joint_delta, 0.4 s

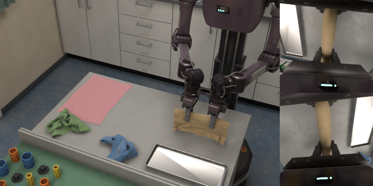R joints 9 1 -23 91 -25 -89 -42, 490 -56 934, 18 0 -98, 98 0 18, 29. L joints 10 0 -20 90 -37 -89 -33, 491 60 935, 18 0 -98, -98 0 -18, 28. Torso joints 900. Base. Camera 1717 272 2069, -71 -33 -62, -42 91 -1

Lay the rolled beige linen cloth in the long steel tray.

R509503493509504496507495 L503501502514498496500495 B500500500
